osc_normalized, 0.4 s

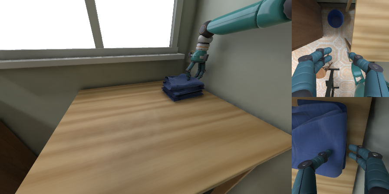R 548 -548 846, 2 7 -100, -10 -99 -7, 42, tips 0 -30 145, 12 29 147, -12 29 147. L 446 223 985, 1 -1 -100, -21 -98 0, 43, tips 0 31 146, 12 -30 147, -12 -30 147. Base. Head -28 30. Camera 187 -42 1033, 77 -41 -50, -47 -88 0

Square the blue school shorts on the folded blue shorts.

[-0.002, -0.021, 0.018, -0.029, 0.002, 0.001, 0.21, 0.000, -0.013, -0.001, 0.000, 0.016, 0.000, 0.000, 0.013, 0.000, 0.000, 0.000, 0.000, 0.000, 0.000, 0.000, 0.31, 0.000, 0.000, 0.000, 0.000, 0.000, 0.000, 0.000, 0.000, 0.000, 0.000, 0.000, 0.000, 0.000, 0.000]
